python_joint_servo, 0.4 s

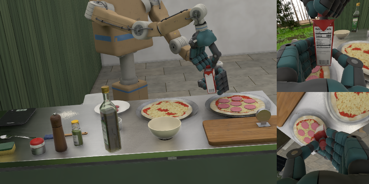R joints 72 3 43 19 -104 -163, 711 -50 240, 8 13 -99, -99 -6 -9, 22, tips 0 -27 180, 43 21 184, 14 21 184, -14 21 184, -43 21 184. L joints 36 3 43 101 -52 -21, 718 -25 113, 52 -85 -7, -85 -51 -14, 41, tips 0 38 180, 43 -29 183, 14 -29 183, -14 -29 183, -43 -29 183. Torso joints 669. Camera 1755 -1454 741, -71 62 -34, 68 73 -10
right.servo_j([1.259, 0.054, 0.757, 0.327, -1.816, -2.849])
right.gripper.move(0.022)
right.move_thumb(0.000, -0.027, 0.180)
right.move_index(0.043, 0.021, 0.184)
right.move_middle(0.014, 0.021, 0.184)
right.move_ring(-0.014, 0.021, 0.184)
right.move_little(-0.043, 0.021, 0.184)
left.servo_j([0.634, 0.057, 0.758, 1.759, -0.906, -0.360])
left.gripper.move(0.041)
left.move_thumb(0.000, 0.038, 0.180)
left.move_index(0.043, -0.029, 0.183)
left.move_middle(0.014, -0.029, 0.183)
left.move_ring(-0.014, -0.029, 0.183)
left.move_little(-0.043, -0.029, 0.183)
torso.move(0.669)

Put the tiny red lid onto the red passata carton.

right.servo_j([1.251, 0.055, 0.770, 0.326, -1.821, -2.849])
right.move_index(0.043, 0.020, 0.184)
right.move_middle(0.014, 0.020, 0.184)
right.move_ring(-0.014, 0.020, 0.184)
right.move_little(-0.043, 0.020, 0.184)
left.servo_j([0.633, 0.057, 0.761, 1.759, -0.906, -0.359])
left.gripper.move(0.026)
left.move_thumb(0.000, 0.027, 0.177)
left.move_index(0.043, -0.024, 0.182)
left.move_middle(0.014, -0.024, 0.182)
left.move_ring(-0.014, -0.024, 0.182)
left.move_little(-0.043, -0.024, 0.182)
